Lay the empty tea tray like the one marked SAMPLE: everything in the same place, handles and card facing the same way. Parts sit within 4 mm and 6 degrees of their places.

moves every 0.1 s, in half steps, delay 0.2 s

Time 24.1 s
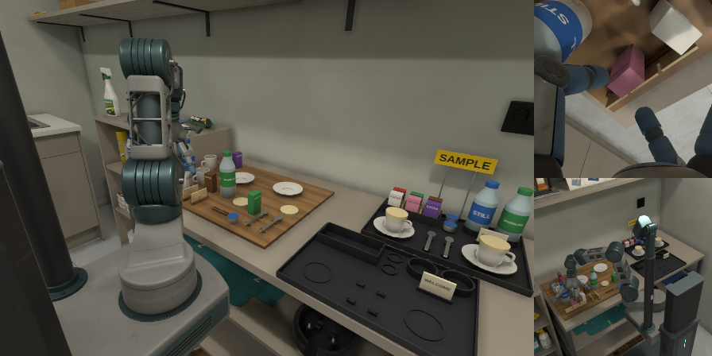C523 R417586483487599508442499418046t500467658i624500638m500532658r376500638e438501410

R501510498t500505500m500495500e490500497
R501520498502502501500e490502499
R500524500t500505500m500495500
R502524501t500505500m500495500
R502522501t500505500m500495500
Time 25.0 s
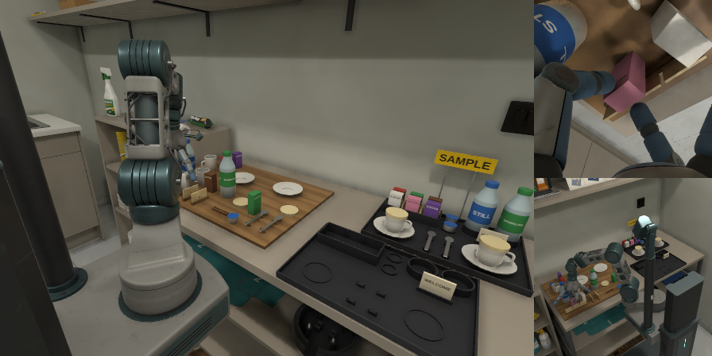C523 R417593483487599509441500419026t500478658i624500638m500523658r376500638e437502411

Rt500502499m500497499
Rt500504497i498500502m500493496r504500504
Ri496500504r507500506
Rt500506498i494500505m500491497
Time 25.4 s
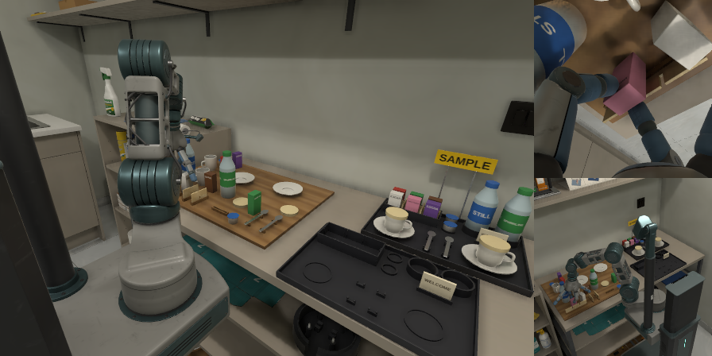C523 R417593483487599510441500419021t500480658i623500638m500521658r377500639e437502411

R501498498i493500505m500492497r506500505
R500494500i493500505r506500504
R500482500i494500504
R500466500500504500500
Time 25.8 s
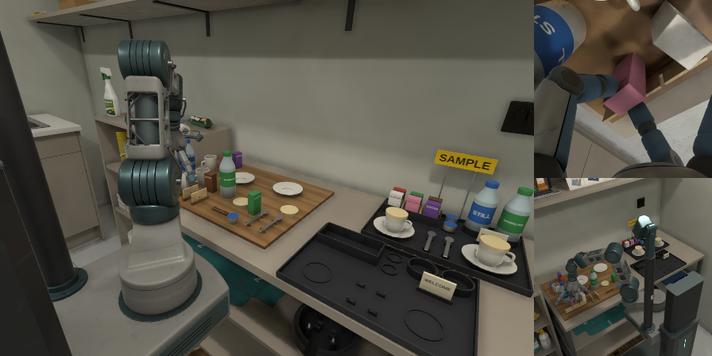C523 R417593483487599509441500419020t500481658i616500644m500520658r385500646e437502411

R503448497498508499500i497500503r506500504
R504434493497514501500
R510422488496524501500i496500503
R517418480496532501500i495500503
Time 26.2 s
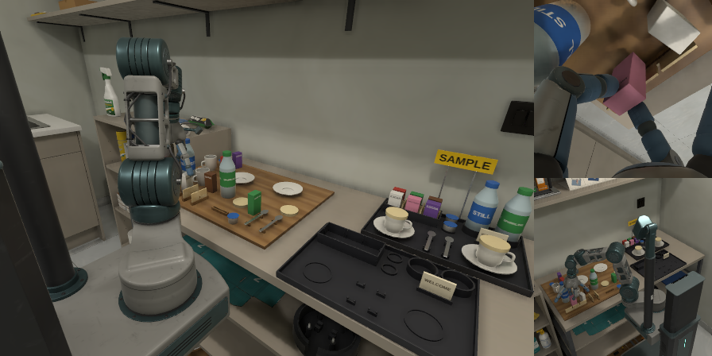C523 R417583483487599510437499423020t500481658i612500648m500521658r391500650e437501408

R521424473496536501500
R526436471496536501500
R531450470494536500500
R533460469494538500500
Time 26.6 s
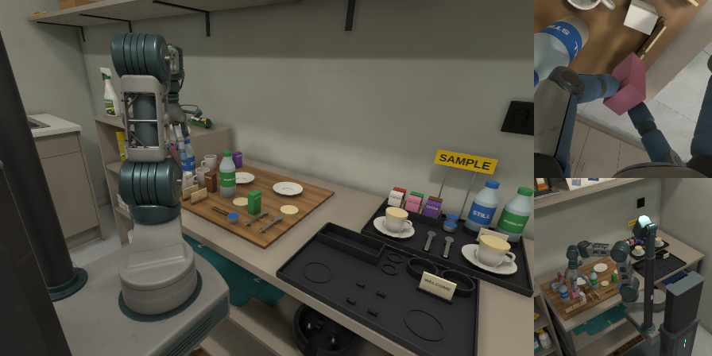C523 R422567477489599510419497441020t500481658i607500651m500521658r393500651e439499400

R537468468496538499500
R540474467496538499500
R544480468496538499500
R548484469497538497500e495500469
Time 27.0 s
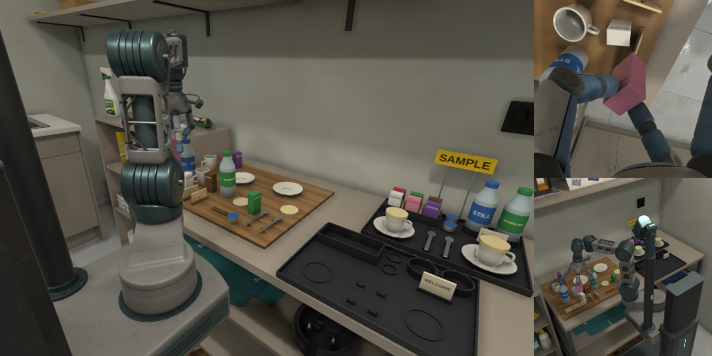C523 R429559470493599510406496466020t500481658i607500651m500521658r393500651e441499394

R550486470497538497500e491500470
R550488470497536497500
R555490471499536497500
R558494470498538499500
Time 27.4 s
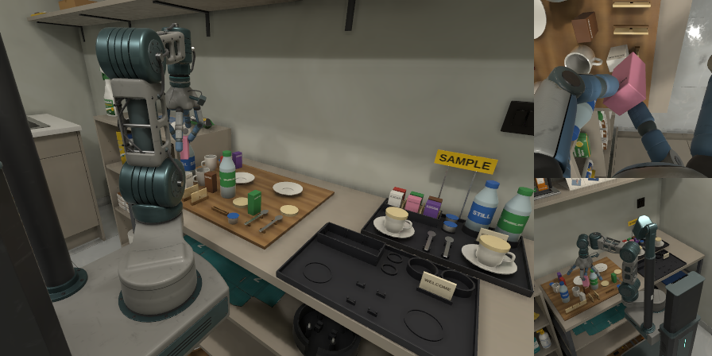C523 R440556464497599510400497493020t500481658i607500651m500521658r393500651e440499387

R559494473498538499500
R565498474498538499500
R565500474498538499500
R567500475497538501500
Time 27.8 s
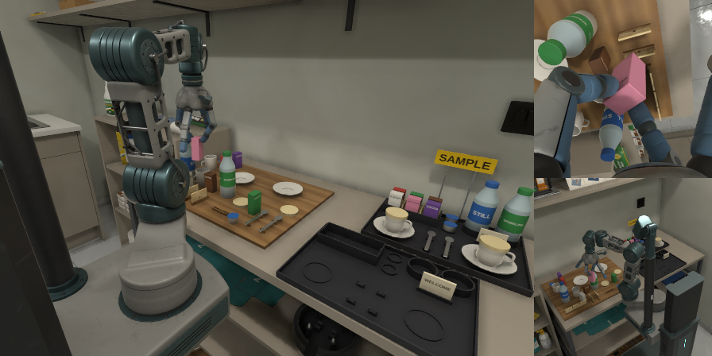C523 R453556458500600509402498521020t500481658i607500651m500520658r393500651e440499382

R570502478497538501500
R574504479497536501500
R571504481498536499500
R573506481498538499500
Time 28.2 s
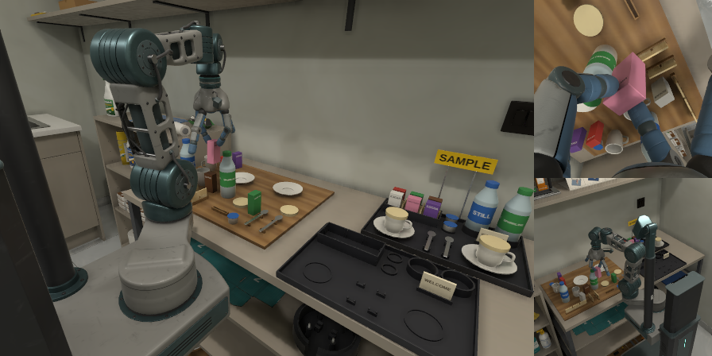C523 R467557453501600508412497547020t500481658i607500651m500521658r393500651e442500381

R575508482499538502500
R578510485499538502500
R580512487500538500500
R577512489498538499500
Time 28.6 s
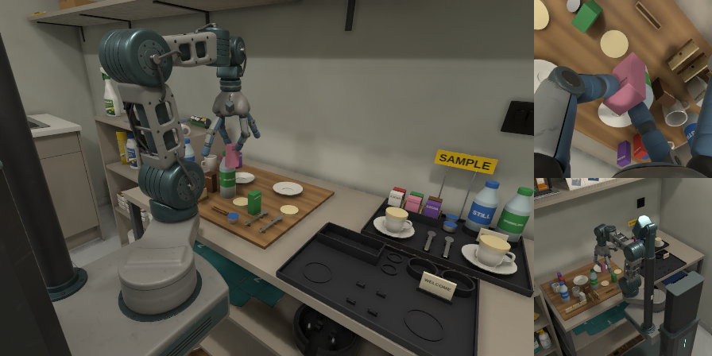C523 R483559450502600507429496570020t500481658i607500651m500521658r393500651e445499384

R578512491498538499500
R580514492500538500500
R579516496499538497500
R578518498499536497500
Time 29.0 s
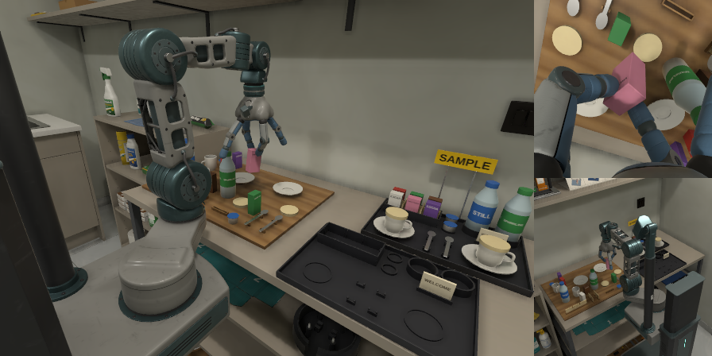C523 R500562448503600505451497587020t500481658i607500651m500521658r393500651e452499389

R578520499497536497500e539500537
R580520500497538495500e540502540
R577520503497538495500
R576520505498538493500
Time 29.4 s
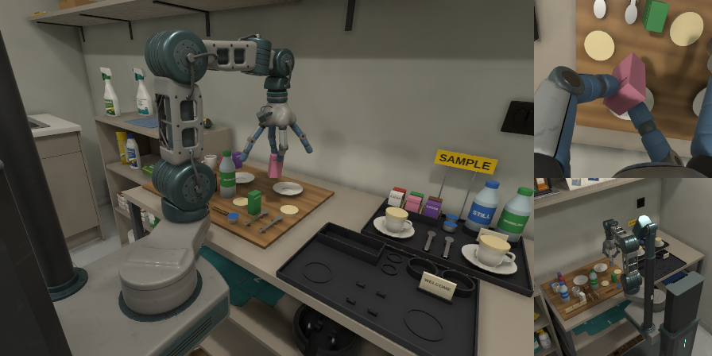C523 R517566447505600502477499597020t500481658i607500651m500521658r393500651e461499397

R575522507498538493500
R573524508496536492500
R572524510496536492500
R572526512498538493500
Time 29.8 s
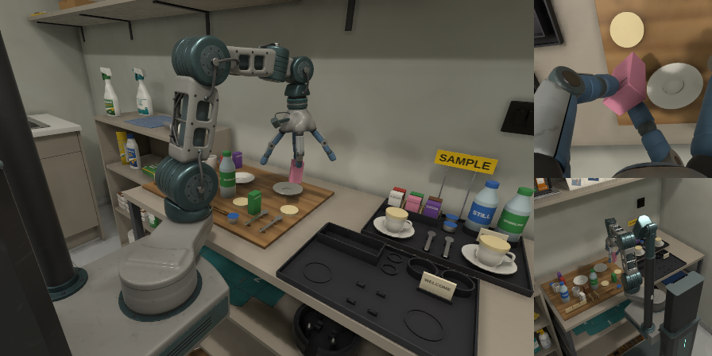C523 R533570448509600498505502600020t500481658i607500651m500520658r393500651e472501405

R569526514500538494500
R567528515500536494500
R562528516499536496500
R556530516499534496500
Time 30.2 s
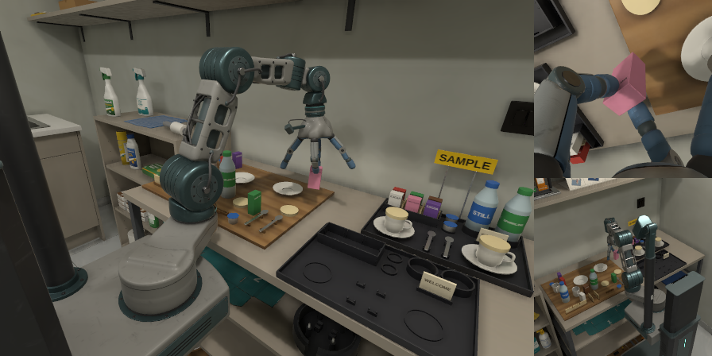C523 R548576451512599493532502595020t500481658i607500651m500520658r393500651e484506413

R544528512501530496500
R531522510503526497500
R517516505503520497500
R508512502501512496500
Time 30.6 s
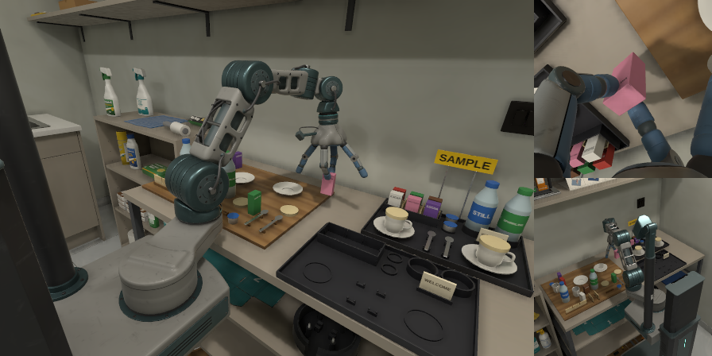C523 R558582454512599491553501585020t500481658i607500651m500521658r393500651e493512419

R502508501501506498500
hold
hold
R500498500
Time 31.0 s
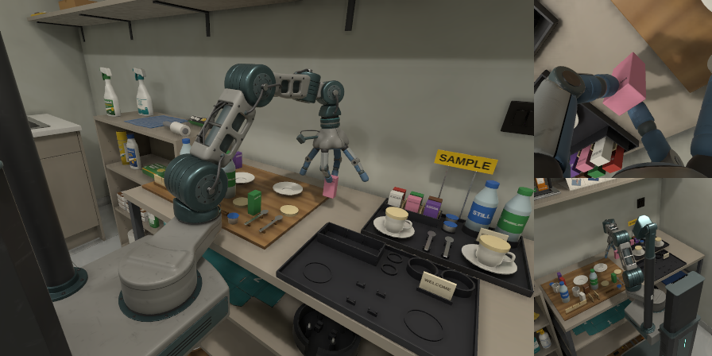C523 R559584454513599490558500581020t500481658i607500651m500521658r393500651e494512420

hold
R501504498500496500500
R501510498
R501522498502496501500
R501534498
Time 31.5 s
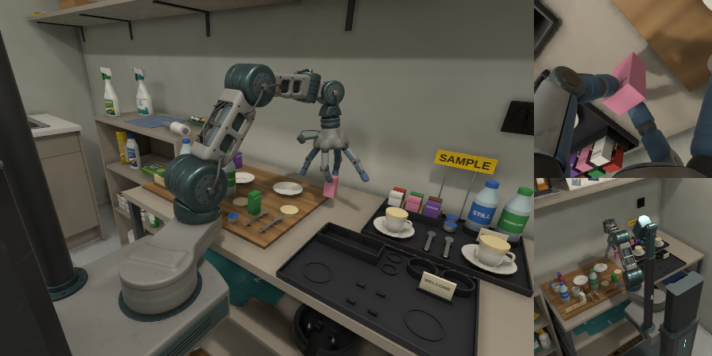C523 R559584454513599491557500582020t500481658i607500651m500520658r393500651e493512420

R500540500500500500500
R500542500
R498536499
R498526499
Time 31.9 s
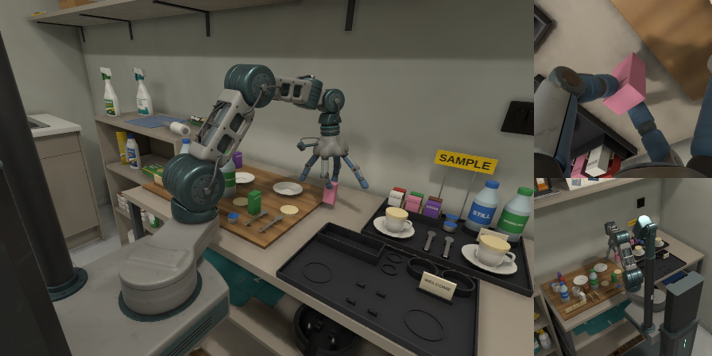C523 R559591454513599491556500583020t500481658i607500651m500521658r393500651e494513420

R500512500
hold
hold
Rt500503498m500493497
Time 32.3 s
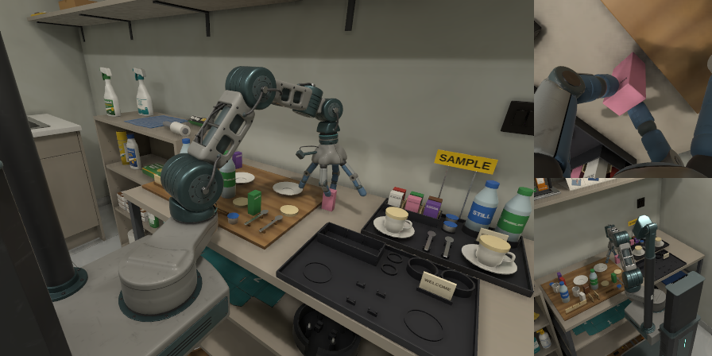C523 R559596454513599491556500583020t500481658i607500651m500520658r393500651e494514420

Rt500501499m500498499
Rt500499500m500501500
Rt500497500m500504500
Rt500495500m500505500
Rt500495500i508500495r492500495
Rt500497500i512500492m500502500r488500491
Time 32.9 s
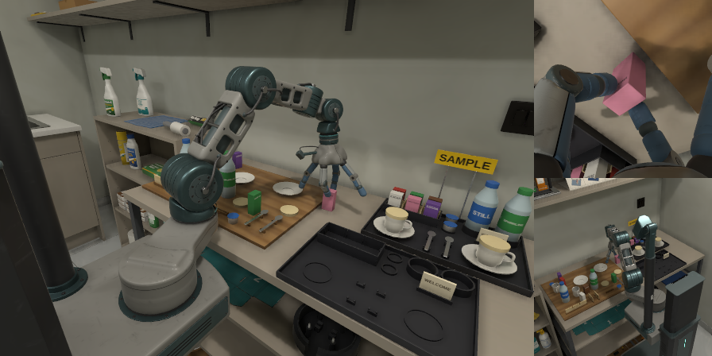C523 R559596454513599491556500583027t500477658i607500651m500524658r393500651e494514420

Ri513500491r488500491
R500498500i509500492r491500492
R500486500i506500495r494500495
R500472500502500501500
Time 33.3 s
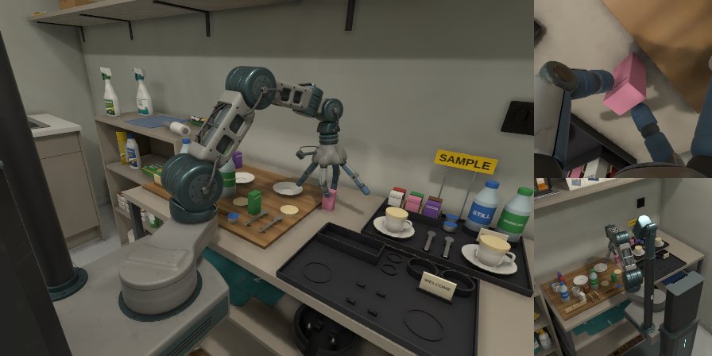C523 R559596454513599491556500583032t500475658i620500642m500526658r380500642e494514420

R502470501506500506500i502500498r498500498e503498490
R503478499511500512500e512500483
R503486497511500512500i501500499e512500481
R501488496508500507500
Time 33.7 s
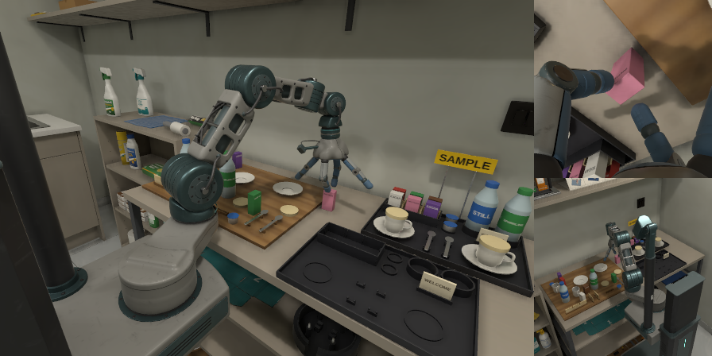C523 R559591454509599495556499583032t500475658i623500639m500526658r377500639e495513418

R498494499498500499500
R499498502490500491500
R499502504488500490500
R497502501492500491500
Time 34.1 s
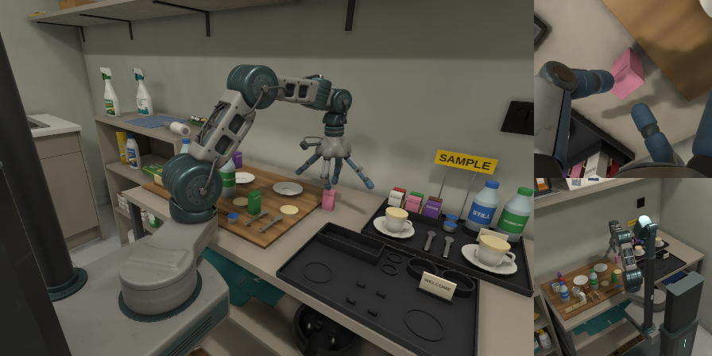C523 R559589453509600495556499583032t500475658i624500638m500526658r376500638e494513418

R500502500495500494500
hold
R500500500
hold
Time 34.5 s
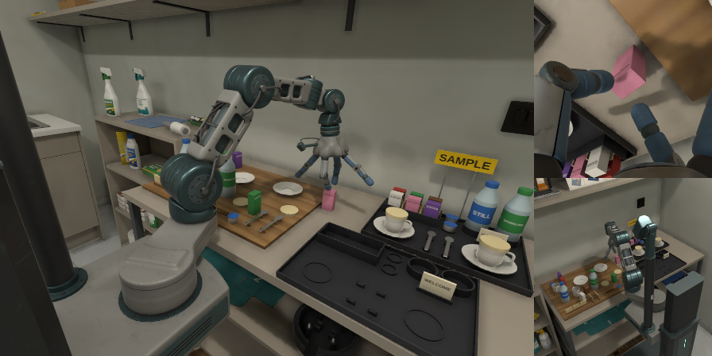C523 R559589454513599492556500583032t500475658i624500638m500526658r376500638e493513420

hold
Rt500491503i496500503m500509503r504500504
Rt500468506i487500510m500531506r513500510
Rt500448503i477500516m500553503r523500516
Rt500447497i475500515m500557497r526500515
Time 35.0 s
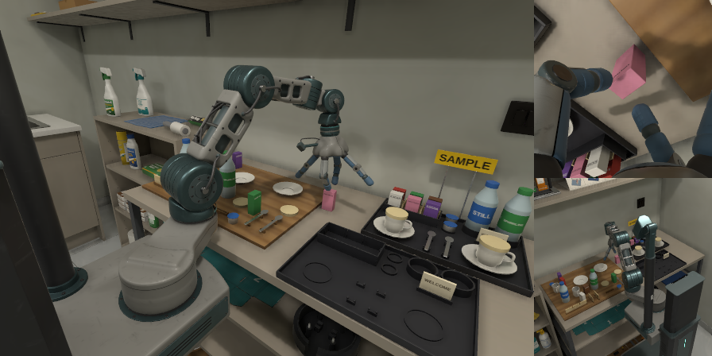C523 R559589454513599491556500583054t500462662i619500642m500536661r380500642e493513420

Rt500463493i481500510m500540493r519500510
Rt500482495m500521494
Rt500494498
hold
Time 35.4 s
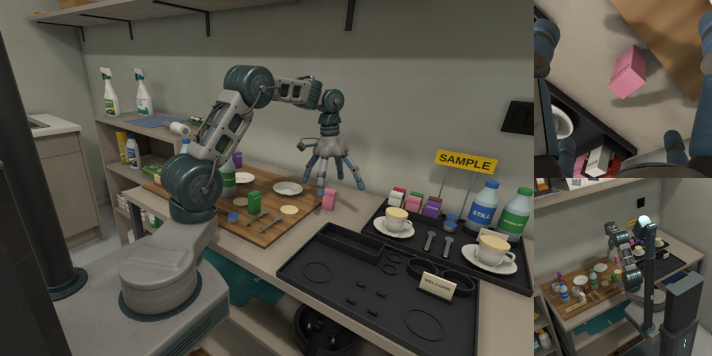C523 R559589453513599491556500583160t500408658i595500657m500590659r405500657e493513420

R498498499t500506500i493500500m500495499r507500500
R494486500500502500500t500512500i487500500m500488500r513500500
R486472504500504500500t500511500i488500500m500488500r512500500
R468460507502506501500t500511500i489500500m500489500r512500500
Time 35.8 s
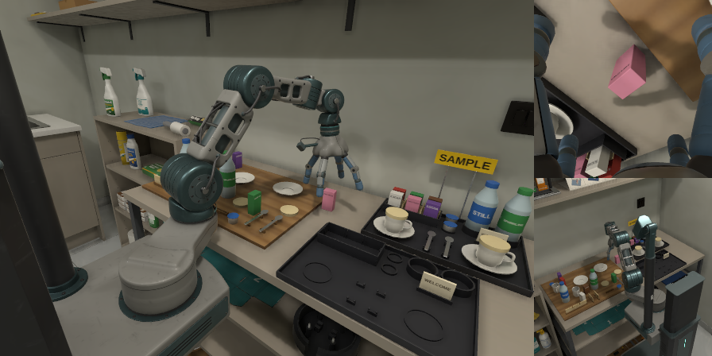C523 R559588453513599491557500582155t500413658i587500658m500587658r413500658e492513420

R449456509504508501500t500511500i489500500m500489500r512500500
R425454512504510501500t500511500i489500500m500489500r512500500
R411456516506510502500t500511500i489500500m500489500r512500500
R402460517507512504500t500511500i489500500m500489500r512500500
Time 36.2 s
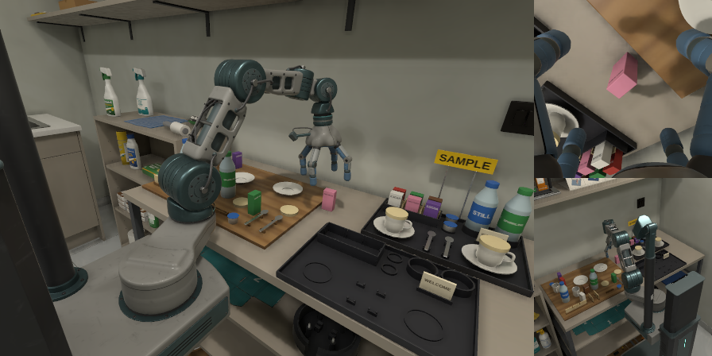C523 R548579455512599493561498579126t500428658i573500658m500573658r428500658e484509418

R400462517506512506500t500511500i489500500m500489500r512500500
R398464518506512506500t500511500i489500500m500489500r512500500
R398468518508514509500t500511500i489500500m500489500r512500500
R396470517507514511500t500512500i488500500m500488500r512500500
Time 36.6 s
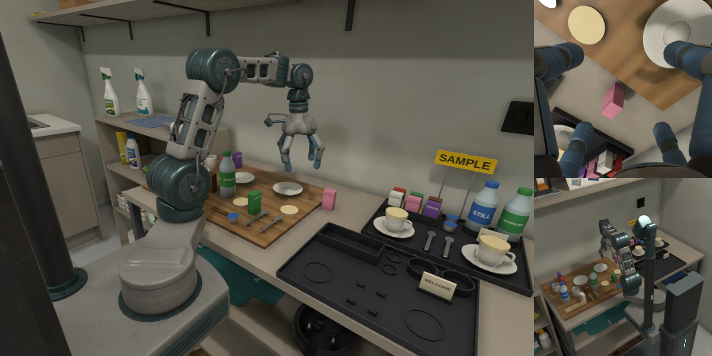C523 R527571459509600497568496573100t500442658i560500658m500560658r442500658e469504413

R398470518505516510500t500512500i488500500m500488500r512500500e442494479
R398472518504518508500t500513500i488500500m500488500r512500500
R395474519504518508500t500513500i487500500m500487500r513500500
R395476519502518507500t500513500i487500500m500487500r513500500
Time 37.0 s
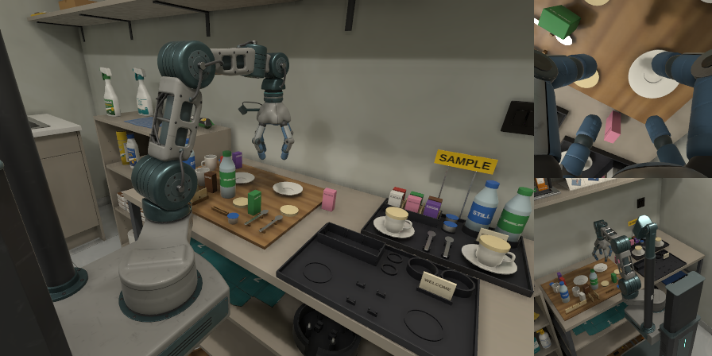C523 R505565463503600501577497564070t500457658i547500658m500547658r456500658e456502408

R397482520501520504500t500513500i487500500m500487500r513500500
R393488521499522502500t500507500i487500500m500487500r508500500
R393494519499522502500t500505499i494500499m500493499r506500499
R393500519499522502500i497500499m500497499r502500499
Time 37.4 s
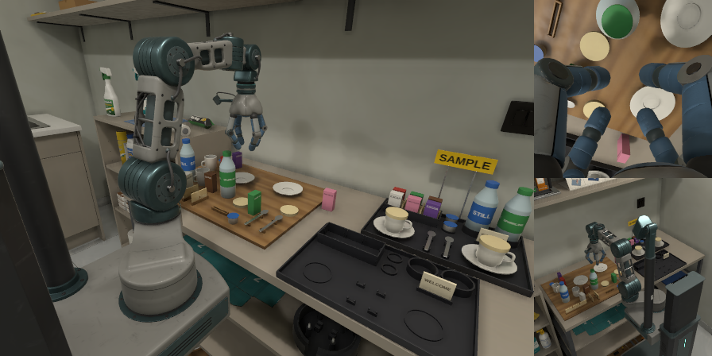C523 R482561468501600502585498552040t500472658i531500658m500531658r470500658e446500404

R395504519499520502500t500505498i495500498m500495498r506500498
R393510521499518502500t500501500i497500500m500498500r502500500
R393516519499518502500t500502499i497500499m500496499r503500499
R395522519500516500500t500502499i496500498m500495498r504500498
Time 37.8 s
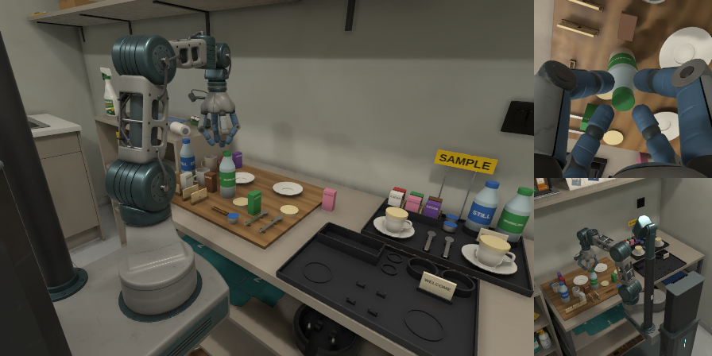C523 R459561472500600501592500539030t500476657i526500657m500526657r475500657e438500402

R395526519500516500500t500498501i500500501m500500501r499500501e458506508
R395530519499514502500m500502501e458508512
R398534518499512502500e462510513
R402540517500512500500
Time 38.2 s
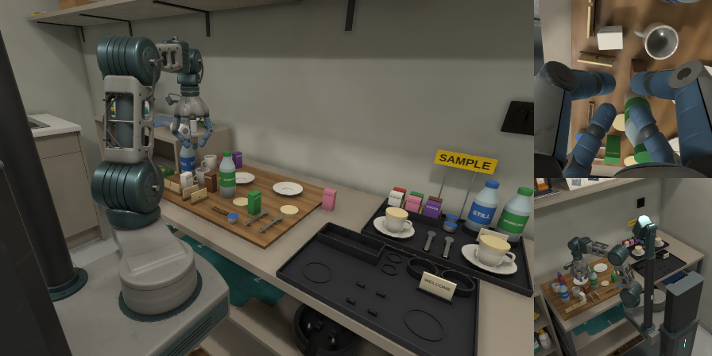C523 R437567476500600500596500528030t500475657i525500657m500524657r475500657e429502404

R406546518500512500500
R413556516500512500500
R424564514502510501500
R444568510502508501500
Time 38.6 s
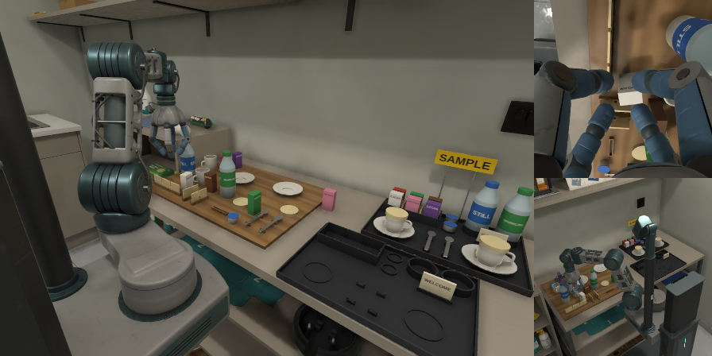C523 R417577479500600499598500519032t500474658i525500658m500525657r474500658e422504408

R465566506502506501500
R486554504
R496538501
R501520498
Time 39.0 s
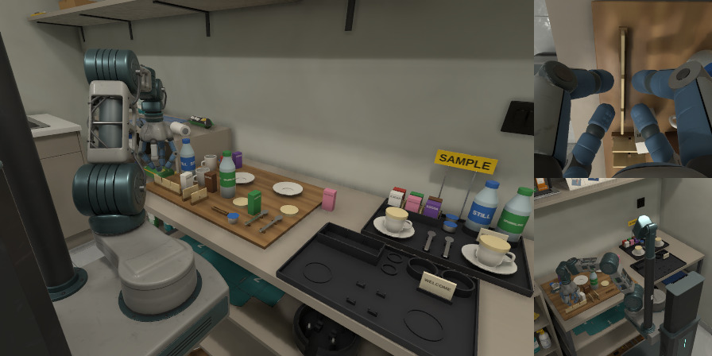C523 R408590481500600500599500514032t500474658i525500658m500526657r474500658e418507412

hold
hold
R500500500
R500502500t500506500i495500500m500496500r505500500
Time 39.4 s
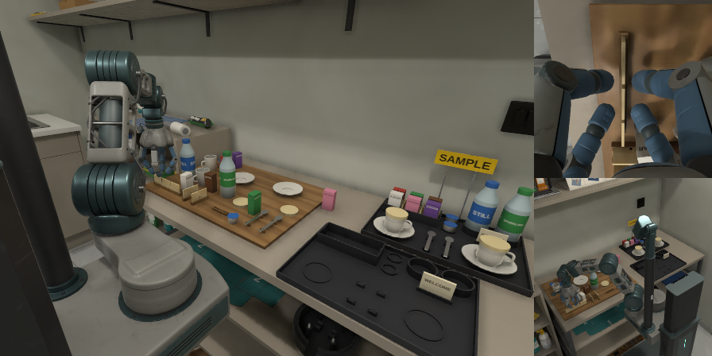C523 R408593481500600500599500514032t500474658i525500658m500526657r474500658e417508412

R500510500
R502520501500502500500t500506500i494500500m500496500r505500500
R502528501t500506500i494500500m500496500r505500500
R500528500t500506500i494500500m500496500r505500500
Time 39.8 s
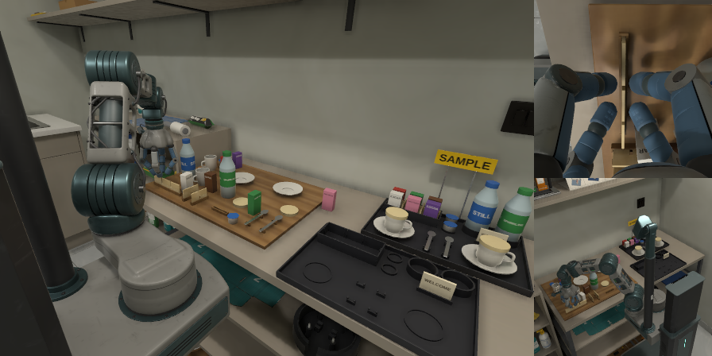C523 R408595481500600500599500514023t500480658i521500658m500522657r479500658e417508413

R500524500t500506500i494500500m500496500r505500500
R500520500t500506500i494500500m500496500r505500500
Rt500501500i499500500m500496501r505500500
Rt500500499i500500499m500495500r506500500
